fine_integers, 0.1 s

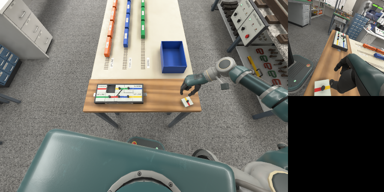R 428 -172 84, -28 7 -96, 0 100 7, 16, tips 15 25 124, 15 69 126, 6 44 74, -10 40 66, -21 39 59. Base. Head 11 66. Camera 112 6 675, 40 8 -91, 19 -98 0
42803,-17162,8363,162,-28541,-1041,1586,1492,2521,12425,1549,6856,12566,595,4358,7396,-960,4015,6614,-2114,3941,5915,0,0,0,1892,11507

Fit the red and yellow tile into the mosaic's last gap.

42471,-19763,6344,904,-28197,-769,1560,1558,2468,12422,1538,6820,12498,587,4365,7361,-964,4021,6575,-2091,3942,5868,0,-2,0,1892,11506
